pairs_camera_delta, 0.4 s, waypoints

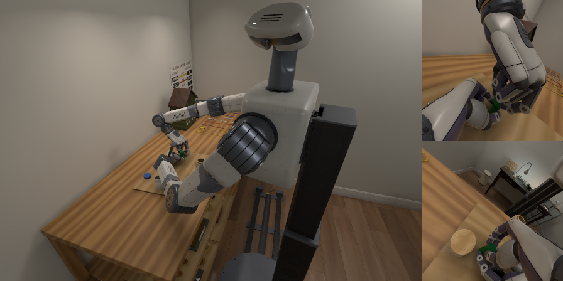R -171 65 1181, 1 87 50, 94 16 -29, 12, tips 15 34 124, 24 60 125, 5 62 125, -10 43 56, -22 42 51. L -173 103 1198, 63 22 74, 65 37 -66, 7, tips 15 -31 124, 15 -62 125, 7 -45 63, -10 -42 56, -22 -42 51. Base. Camera 711, -1 -87 -50

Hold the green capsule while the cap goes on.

R: position x=-1 y=-11 z=-6 rotation rx=+0.0 ry=+0.0 rz=+0.1 grip=-12 thumb thumb_x=+0 thumb_y=+18 thumb_z=-7 index index_x=-2 index_y=-9 index_z=-3 middle middle_x=+1 middle_y=-11 middle_z=-5 ring ring_x=+0 ring_y=+0 ring_z=+1 little little_x=+1 little_y=-1 little_z=+1 | L: position x=+0 y=+0 z=+0 grip=-7 thumb thumb_x=+0 thumb_y=-6 thumb_z=-1 index index_x=+1 index_y=+6 index_z=-2 middle middle_x=+0 middle_y=+0 middle_z=+0 ring ring_x=+0 ring_y=+0 ring_z=+0 little little_x=+0 little_y=+0 little_z=+0 | base forward=+0 left=+0 turn_left=+0.0
